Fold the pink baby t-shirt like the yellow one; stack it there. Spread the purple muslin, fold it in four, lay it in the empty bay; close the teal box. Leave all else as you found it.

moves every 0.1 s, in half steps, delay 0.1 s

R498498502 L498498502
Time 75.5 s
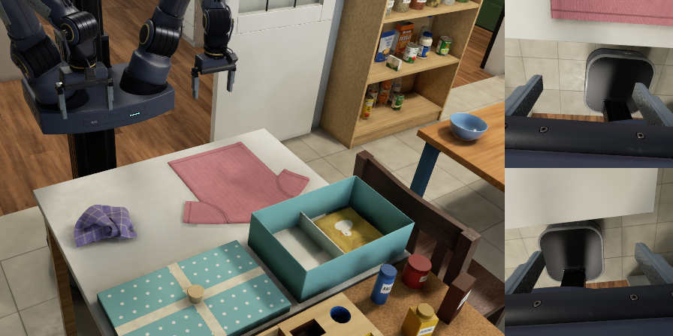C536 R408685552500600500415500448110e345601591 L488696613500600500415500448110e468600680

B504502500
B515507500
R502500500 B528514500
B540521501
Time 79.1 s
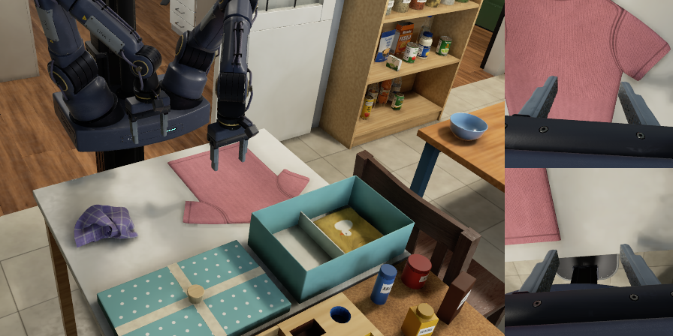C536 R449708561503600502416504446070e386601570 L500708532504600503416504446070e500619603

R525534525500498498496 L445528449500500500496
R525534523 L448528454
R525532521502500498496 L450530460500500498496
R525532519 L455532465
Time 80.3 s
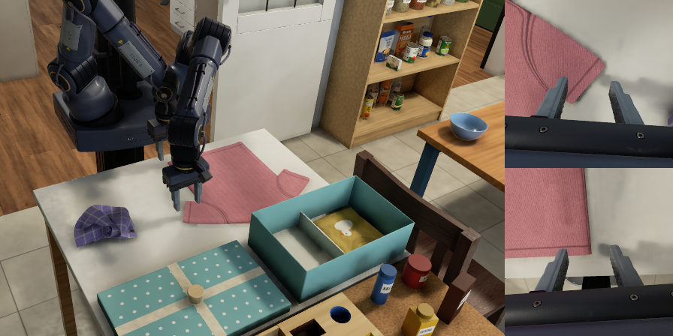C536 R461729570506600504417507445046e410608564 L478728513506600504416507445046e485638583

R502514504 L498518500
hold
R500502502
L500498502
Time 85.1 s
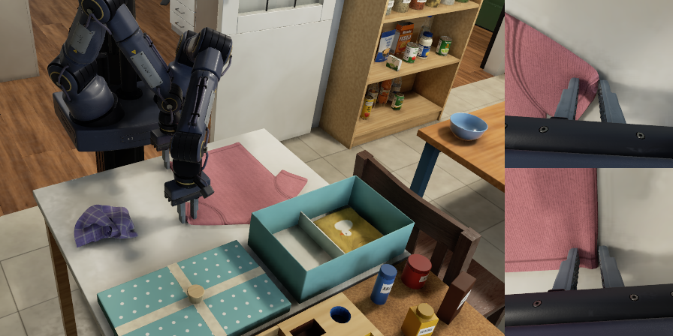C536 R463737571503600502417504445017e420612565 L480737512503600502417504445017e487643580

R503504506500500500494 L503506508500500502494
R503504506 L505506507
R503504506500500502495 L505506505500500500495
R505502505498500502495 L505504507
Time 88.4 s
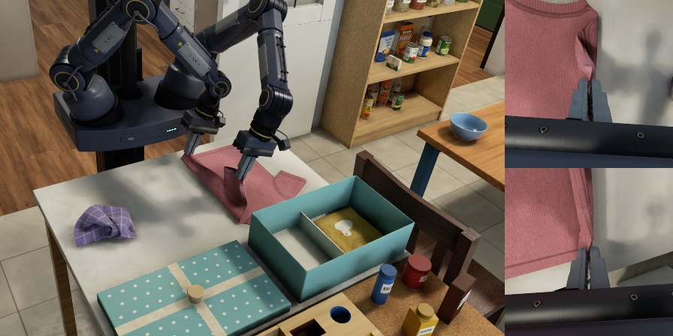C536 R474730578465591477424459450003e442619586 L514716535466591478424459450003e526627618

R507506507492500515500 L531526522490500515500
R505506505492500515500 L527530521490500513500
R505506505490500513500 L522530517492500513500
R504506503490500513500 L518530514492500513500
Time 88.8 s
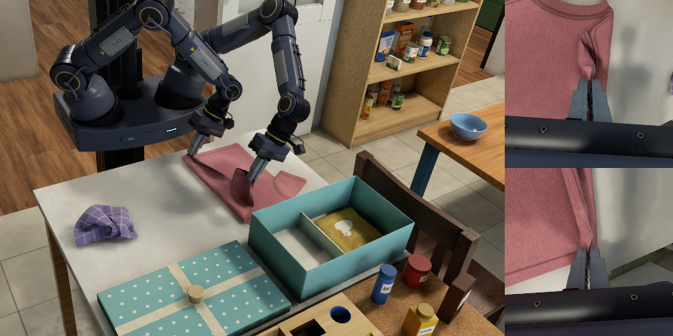C536 R476731580455585471429447453003e449625590 L521722539456585471429447453003e534633623

R502508502492500513500 L513530510492500513500
R500508502491500511500 L509530509491500511500
R498506502491500511500 L507530505491500511500
R498504502493500511500 L502526504493500511500
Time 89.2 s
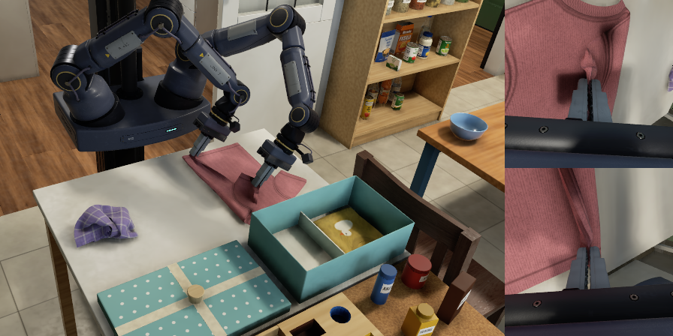C536 R477733580448578466435438457003e454631594 L524729541448578466434438457003e541641626

R498506500495500509500 L500524502493500509500
R498506500495500507500 L500520502495500507500
R498502500497500504500 L498510502497500504500
hold
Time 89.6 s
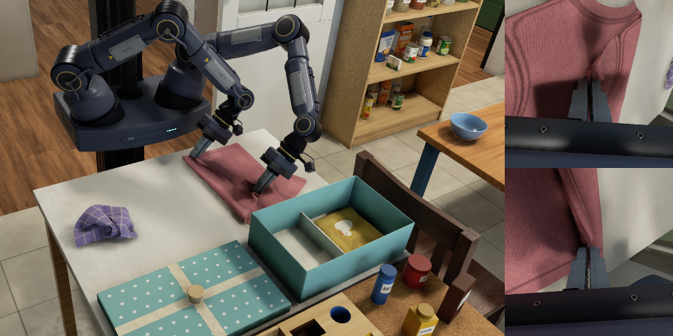C536 R477734581443573463439432460003e457634596 L525734542443573463439432460003e544647627

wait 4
R496500501 L496500501
hold
hold
hold
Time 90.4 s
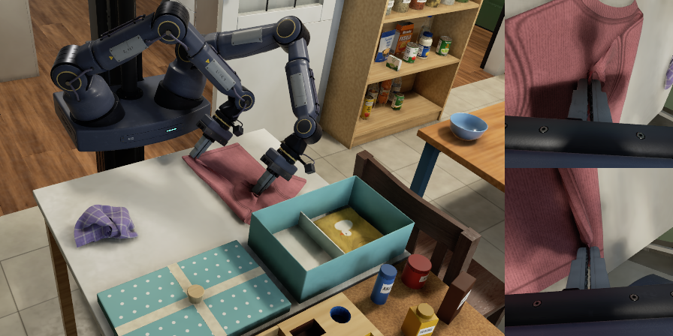C536 R477734580443573463439432460003e457634596 L525735542443573463439432460003e544647627

hold
R498498500500500500510 L498498500500500500510
R498498500500500500519 L498498500500500500519
R500494502 L500494502
R504488503500500500527 L504488503500500500527
R509484509 L511484509
R516484512 L516482512
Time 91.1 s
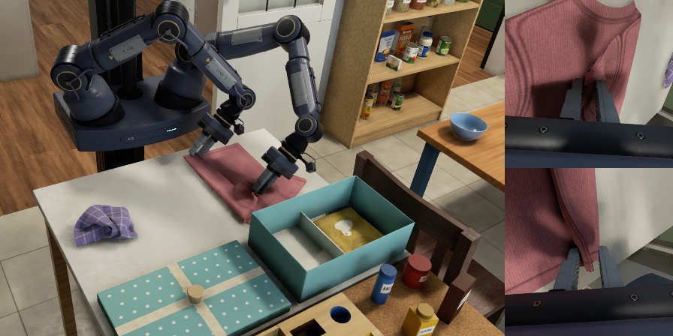C536 R478732581443573463439432460030e456634596 L526733543443573463439431460029e544646628

R522482517 L522480517
R527478521 L527476519
R529474522 L529474522
R529474522500500498500 L531472522502500498500e503492522
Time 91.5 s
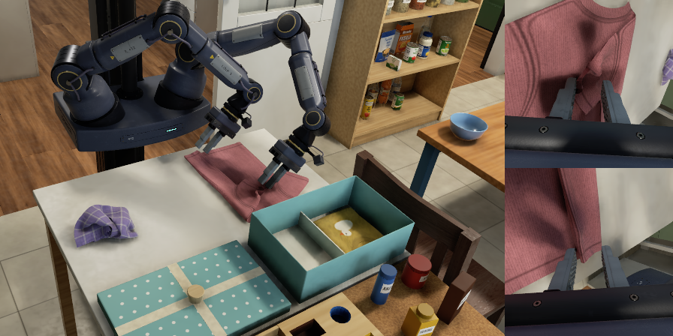C536 R484728585443573463439432460030e457635599 L532728547443573463439432460030e544644632

R529476520503500492500 L529476520505500491500
R529482518508500485503 L527480519510500485503
R529486518512500480500 L527486519512500482500
R531488522514500480504 L531488520512500480500
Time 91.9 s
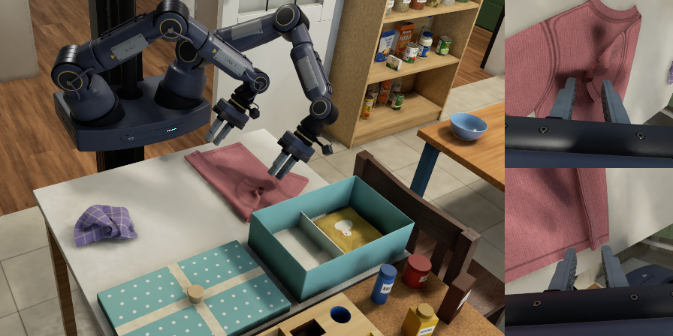C536 R491724589450580467433440457030e456633599 L539724551450580467433440456030e542638633

R536490526514500480500 L536488526514500480500
R538492525514500480505 L536490526514500480500
R538496525513500478500 L538496525513500478500
R538500527515500478500 L538500525515500478503
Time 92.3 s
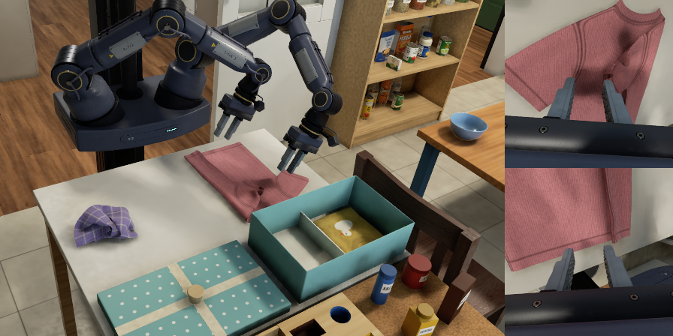C536 R500722595463590475425455451035e454631598 L547723556463590475425455451033e538633633

R538504527515500478500 L536504526515500478500
R535508524513500478500 L531506524513500478500
R529512522513500478503 L529510522513500478500
R525516519514500480500 L525514519514500480500
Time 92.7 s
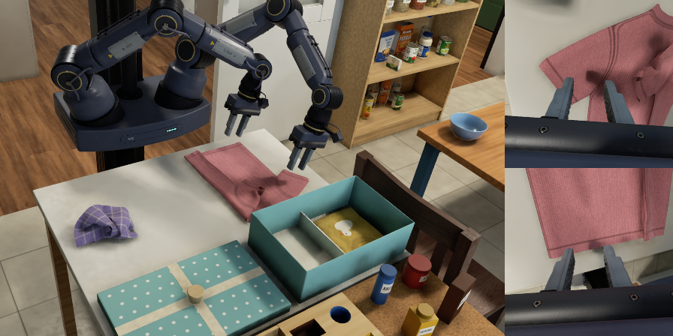C536 R508724600478596486419474447038e453629595 L555724562478596485419474447036e535630630

R520518516514500480500e495498476 L520516514514500480500
R516516512512498480500e493496475 L515516510514500480504
R511516509512500480500 L509516509512500480500
R507516507512500482500 L505516507512500482500
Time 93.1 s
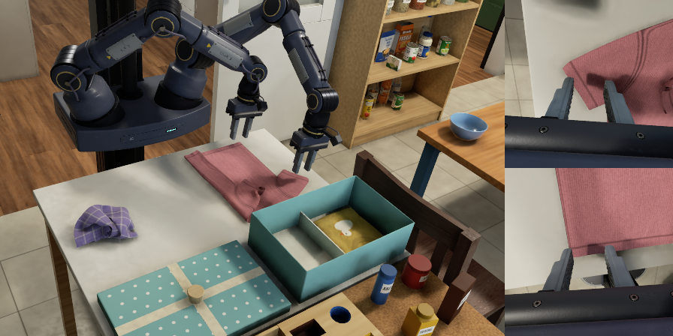C536 R512728603492600495417491445038e452628591 L559728564493600495417491445036e532629626

R502510504507500489503 L502510504507500489500
hold
hold
hold
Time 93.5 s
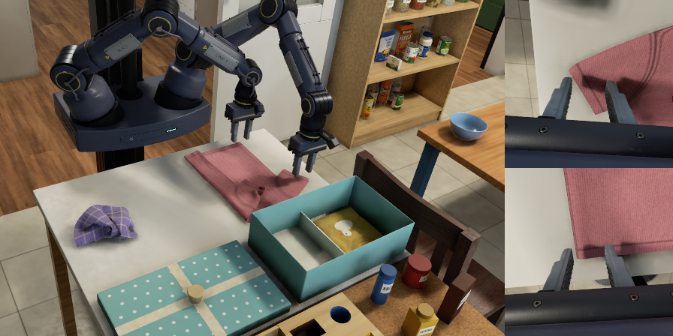C536 R513730604497600498416496445041e451628589 L560730564497600498417497445040e531628624

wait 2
R501508504 L501506506
R505516507502500500500 L503514510
R505522509 L504520512
R503522508 L503520510
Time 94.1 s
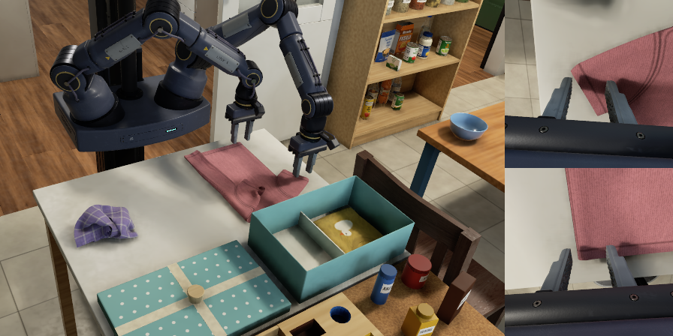C536 R514732604497600499416497445041e453630590 L561732566497600498417497445040e532629624

R501518506 L503518508
R500512502500500498500 L501514504
hold
R498502500 L496500501
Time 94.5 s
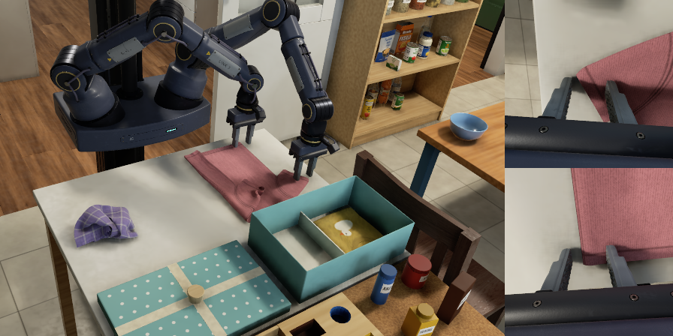C536 R514736605498600499416497445041e454632590 L561736567497600498417497445040e533631624

hold
hold
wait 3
L498496500
hold
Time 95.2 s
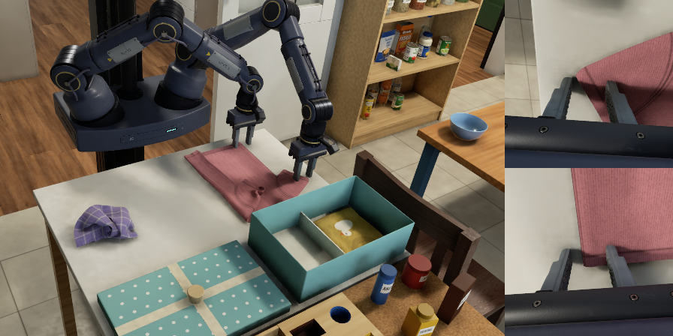C536 R515736605498600499416497445041e454632590 L561736567497600498417497445040e533631624

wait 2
L498500500
R498502500 L498502500
R498504500 L498504500
R498506500 L498504500
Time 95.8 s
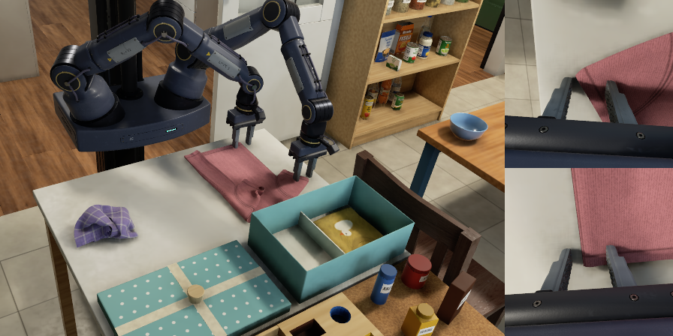C536 R515737605498600499416497445041e454632590 L561737567497600498417497445040e533631623

R498506500 L498504500
R498506500 L498506500
R496506501500500500492 L496506501502500500493
R496506499
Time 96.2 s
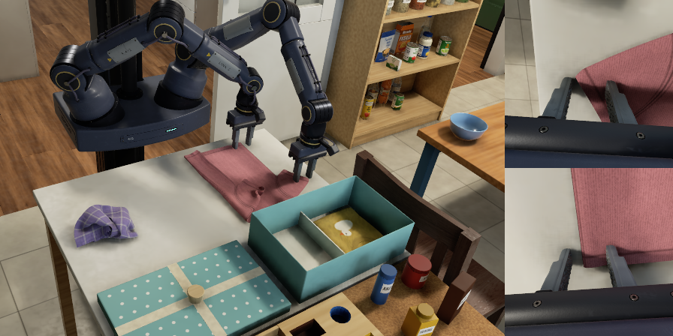C536 R515737605497600498416497445041e455632591 L561737567497600498417496445040e533632623

R494504497500500500486 L494504499500500500487
R492504497 L492504497
R494504499502500498493 L492504497502502498480
R492504497 L492504499502500498500
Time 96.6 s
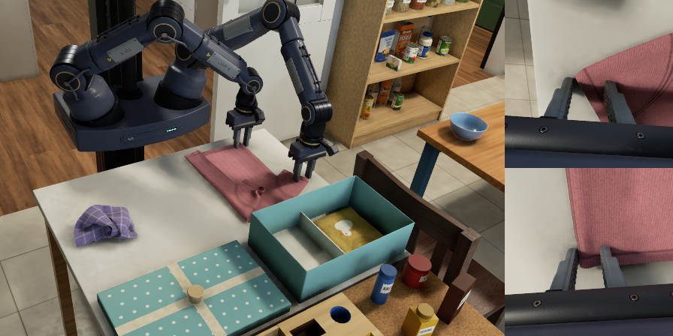C536 R514737605497600498416497445021e454632590 L560737566497600498417496445023e533632623

R492504497500500500493 L494506499500500500493
R492504497 L492504499
R492506497500500500495 L492504499502500500495
R491504495 L492504497
